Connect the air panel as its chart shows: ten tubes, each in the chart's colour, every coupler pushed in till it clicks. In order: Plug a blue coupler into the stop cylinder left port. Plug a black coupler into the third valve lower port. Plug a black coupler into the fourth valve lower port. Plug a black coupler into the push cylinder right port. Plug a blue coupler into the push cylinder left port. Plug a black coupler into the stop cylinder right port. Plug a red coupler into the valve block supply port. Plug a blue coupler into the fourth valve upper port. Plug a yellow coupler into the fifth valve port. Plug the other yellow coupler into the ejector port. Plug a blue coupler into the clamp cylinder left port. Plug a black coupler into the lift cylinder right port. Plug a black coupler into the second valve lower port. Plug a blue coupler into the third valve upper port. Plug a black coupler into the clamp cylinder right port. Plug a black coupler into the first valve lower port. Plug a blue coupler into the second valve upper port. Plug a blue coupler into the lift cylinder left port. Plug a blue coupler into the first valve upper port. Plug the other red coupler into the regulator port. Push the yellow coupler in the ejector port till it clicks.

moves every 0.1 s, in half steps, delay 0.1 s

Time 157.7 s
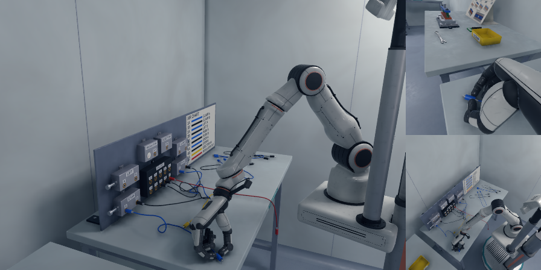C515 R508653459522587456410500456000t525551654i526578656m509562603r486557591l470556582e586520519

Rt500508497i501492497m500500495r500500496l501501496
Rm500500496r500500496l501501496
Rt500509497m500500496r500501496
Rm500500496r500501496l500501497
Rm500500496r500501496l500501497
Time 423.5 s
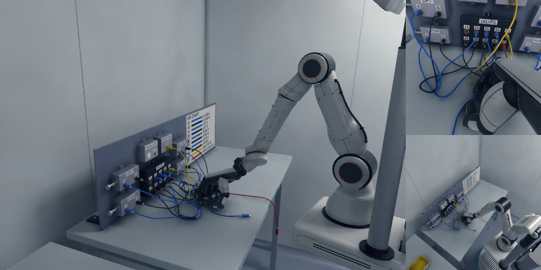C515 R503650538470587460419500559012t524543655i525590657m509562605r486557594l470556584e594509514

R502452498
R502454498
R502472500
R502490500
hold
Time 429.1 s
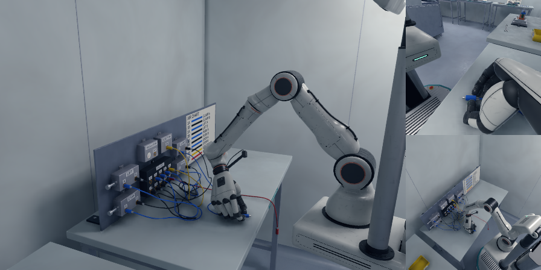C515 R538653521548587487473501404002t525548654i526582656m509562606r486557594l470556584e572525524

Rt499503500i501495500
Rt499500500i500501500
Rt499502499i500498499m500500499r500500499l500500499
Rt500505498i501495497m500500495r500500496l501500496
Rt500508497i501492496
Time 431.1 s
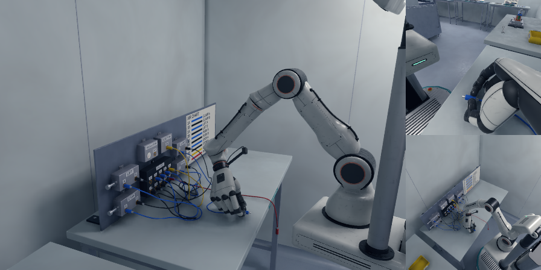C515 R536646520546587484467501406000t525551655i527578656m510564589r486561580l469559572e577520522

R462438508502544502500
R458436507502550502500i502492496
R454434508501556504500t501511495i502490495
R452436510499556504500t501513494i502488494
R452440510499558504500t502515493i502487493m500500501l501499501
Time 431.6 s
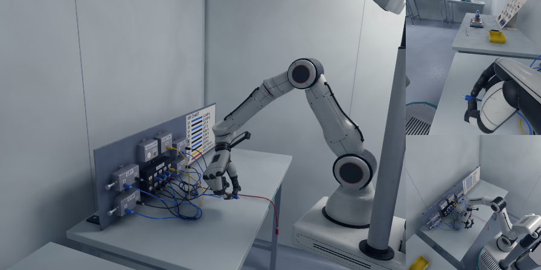C515 R524629522533589467428501430000t525551655i526578657m510564588r486561579l468560572e590512518

R452448510499558504500t502517492i503485492
R452456510499556506500t502518490i503484490
R450464510501556506500
R452470510501556504500i501483490
R454476510501556504500
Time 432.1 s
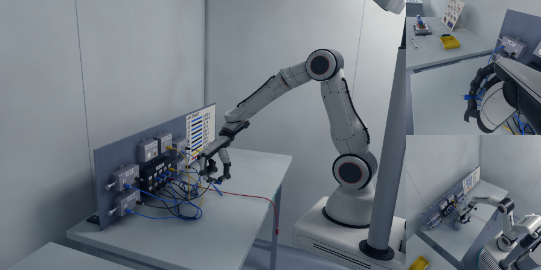C515 R508617524508589455402498478000t524552655i534577657m510564589r486561579l469559572e601505509

R451482512501558506500
R453488512501556506500
R453492512503558505500
R453496512503558505500
R455498513503558505500t505517491
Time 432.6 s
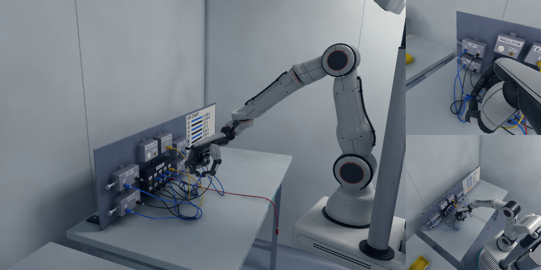C515 R492613528481588457405495532000t523552654i526578657m510564589r486561579l469559572e609502500

R457500513504558503500
R459502513504556501500
R463504512504552501500
R470504511506546501500
R469504513506548501500
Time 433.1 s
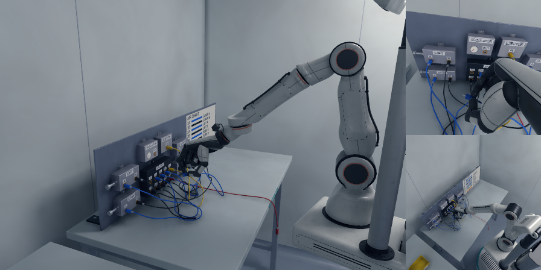C515 R480614533461588474434493575000t524552654i526578657m510564589r486561579l469559572e608502496

R465504514506552503500
R463508514506554503500
R463512514506556503500
R467516515506558501500
R467518513506558501500
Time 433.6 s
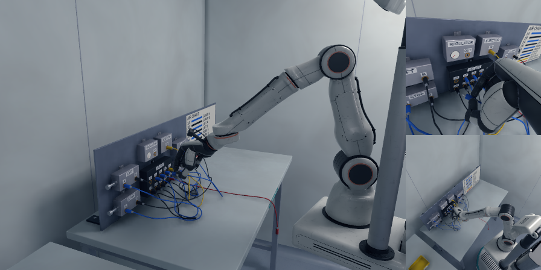C515 R470616538451587499479489597000t524552654i526578657m510564589r486561579l469559572e593506495

R470520511508554501500
R472520509508552501500
R474520508506548501500
R479518506506540501500
R481522505506530501500
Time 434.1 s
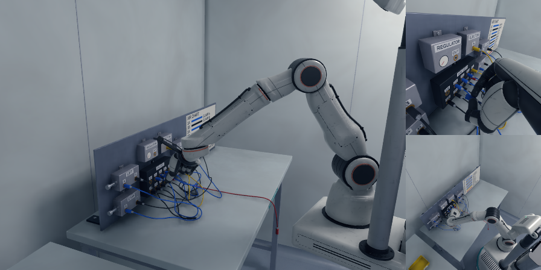C515 R462621543456586526528485595000t524552654i526578657m510564589r486561579l469559572e571518492

R479532506504520501500
R478538510502512500500
R478536510
R485524507
R495508503
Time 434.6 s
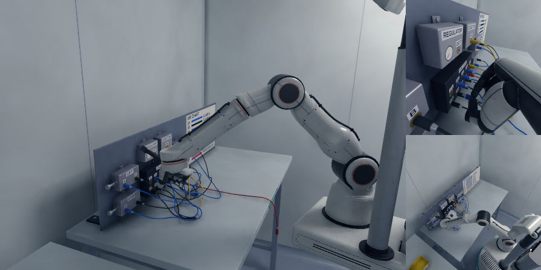C515 R456630546461585534541483590000t524552654i526578657m510564589r486561579l469559572e559528492

Rt505516493i503485491m500500499
R502498500t504511495i502489493r500501499l500501499
Rt504507497i502493495
R497498504500502498500
R488496508499504496500r499500500
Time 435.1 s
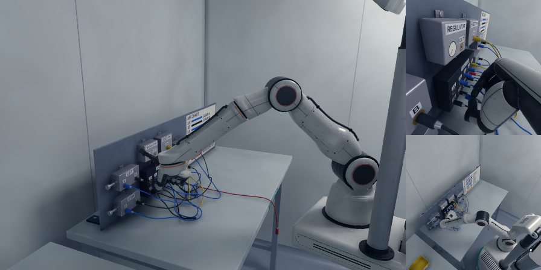C515 R456631546461585534541483590000t526552654i526578657m510564588r486562579l468560571e558529492

R482496511497504493500i501492496l501499501
R480496513495504493500i501491495
R484496511497504493500t502510495i501489494
R491498507t502512494i502488493
R495498503t502512495
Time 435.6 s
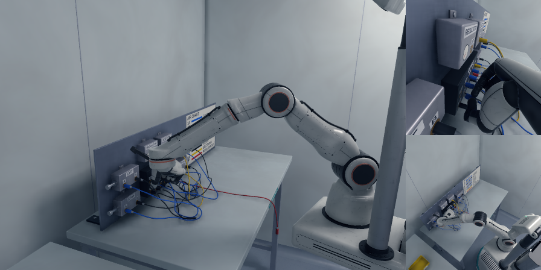C515 R451631549468588534543482588000t526552654i526578657m510564588r485562579l469559572e554534493

R498496502t502507497i501492496
R497494504t502508496
R497494504t502510495i502490494
Rt503512494i503488493
Rt503514493i503486492
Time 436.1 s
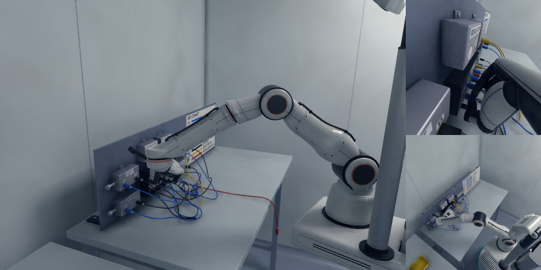C515 R450631549467588534543482588000t526552654i526578657m510564588r485562579l469559572e553535493

Rt503516492i503485491
Rt503517491i502483489
hold
Ri500482489
Rt504517491i499481488
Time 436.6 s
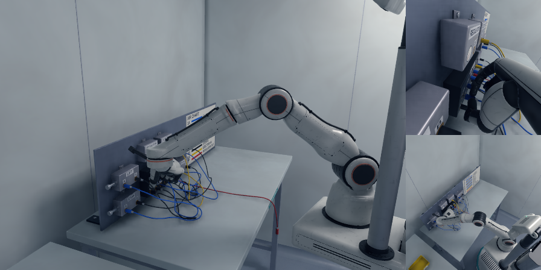C515 R450631550467588534544482588000t526552655i531578657m510564588r485562579l469559572e553535494

R496496497
R498496500i502482489
R498494502
R496494501
R494492501
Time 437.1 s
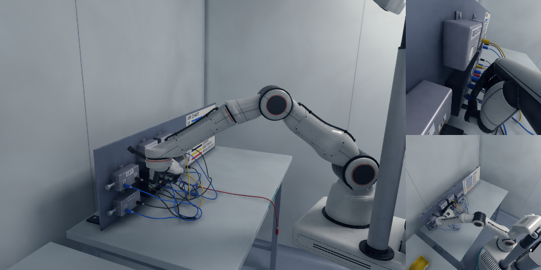C515 R449630549468588534543482588000t525552655i526578657m510564588r485562579l469559572e553536493

R494492501
R494492501
R492492501
R492492501
R489492502
